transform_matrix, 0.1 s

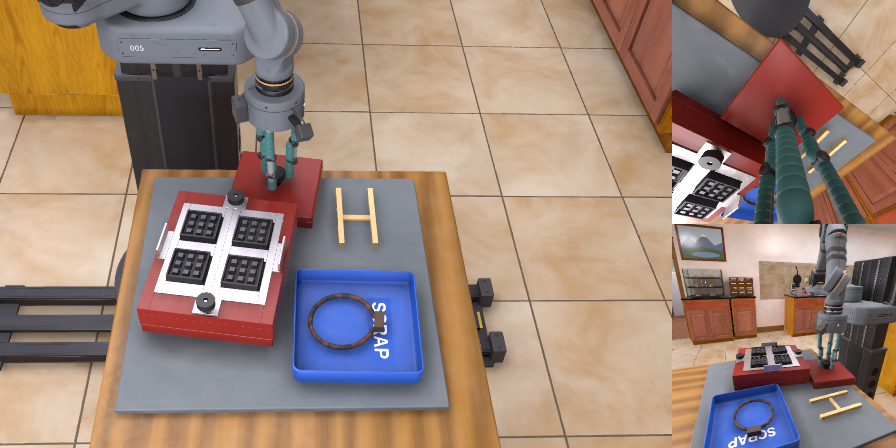R 311 225 916, 0 0 -100, -97 24 0, 35. Base. Camera 1354 245 1895, -68 6 -73, 4 100 5
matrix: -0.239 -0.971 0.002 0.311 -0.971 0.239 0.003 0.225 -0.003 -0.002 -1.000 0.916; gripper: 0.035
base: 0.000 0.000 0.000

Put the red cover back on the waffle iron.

matrix: -0.239 -0.971 0.003 0.311 -0.971 0.239 0.004 0.225 -0.004 -0.002 -1.000 0.919; gripper: 0.025
